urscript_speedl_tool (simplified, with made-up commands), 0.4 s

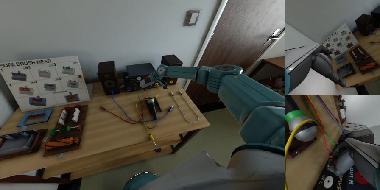R 8 498 528, -12 90 42, -96 0 -27, 2, tips 18 34 106, 18 57 108, 6 45 63. L -478 113 74, 0 100 0, 39 0 -92, 96, tips 15 12 123, 21 -106 124, 4 -106 125. Base. Head -23 47. Camera 531, 0 73 68, 100 0 0

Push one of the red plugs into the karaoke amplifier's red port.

right: speedl(in_tool([-0.005, -0.002, 0.004, 0.00, 0.00, 0.00]), a=5)
right: rq_move(255)
right: set_thumb([0.003, 0.025, -0.015])
right: set_index([0.006, -0.021, -0.014])
right: set_middle([0.000, 0.000, 0.000])
left: speedl(in_tool([0.000, 0.000, 0.000, 0.00, 0.00, 0.00]), a=5)
left: rq_move(0)
left: set_thumb([0.000, 0.000, 0.000])
left: set_index([0.000, 0.000, 0.000])
left: set_middle([0.000, 0.000, 0.000])
set_base([0.000, 0.000, 0.000])
set_head([0.00, 0.00])
